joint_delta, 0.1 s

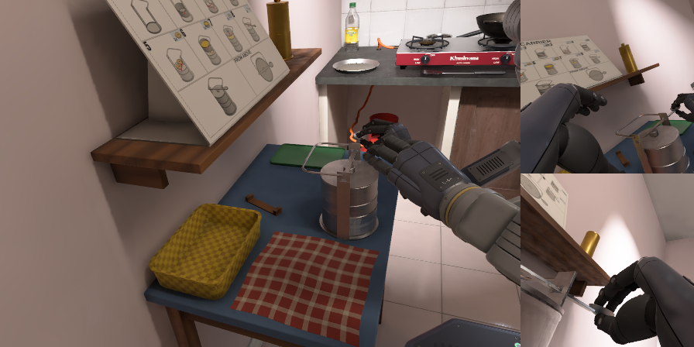R joints -11 -15 -30 90 51 82 -62, 411 -137 170, 89 -43 -16, 9 -19 98, 4, tips 15 36 124, 24 53 125, 5 56 125, -10 41 58, -21 41 52. L joints 36 1 30 125 103 -115 -36, 295 213 271, 35 -69 -64, -59 37 -72, 96, tips 15 12 123, 21 -106 124, 4 -106 125, -13 -107 122, -28 -104 102. Torso joints 585. Base. Camera 289 751 590, 37 -78 -50, -92 -38 -10

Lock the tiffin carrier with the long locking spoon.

R499501496498501503499496t503519493i498490496m500491496r500499501l500500500 B500500500
